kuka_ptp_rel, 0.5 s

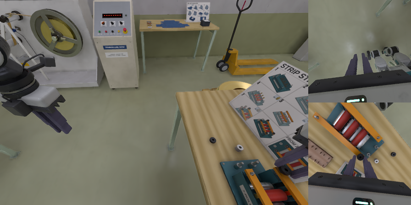R joints 17 104 -23 131 97 -77 81, 298 -388 120, 0 1 -100, 72 69 0, 29. L joints 111 79 -99 128 101 -97 -135, 332 329 178, 0 0 -100, -7 -100 0, 18. Torso joints 347. Base. Camera 151 8 517, 70 7 -72, 10 -100 0

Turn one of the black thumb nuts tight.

R: PTP_REL {A1 -1.33, A2 -2.46, A3 3.28, A4 4.72, A5 -1.81, A6 -2.34, A7 3.24}
R: GRIP(29.1)
L: PTP_REL {A1 -0.12, A2 0.12, A3 -0.09, A4 -0.23, A5 -0.11, A6 0.11, A7 -0.36}
